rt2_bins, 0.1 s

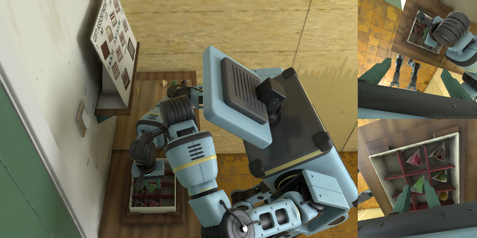R 534 36 87, -10 1 -99, 99 -6 -10, 30. L 451 112 371, 3 -16 -99, 11 -98 16, 110. Camera 473 723 1150, -4 -69 -72, -100 7 -1

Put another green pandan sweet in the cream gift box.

0 128 128 126 128 128 128 196 128 128 128 128 128 128 0
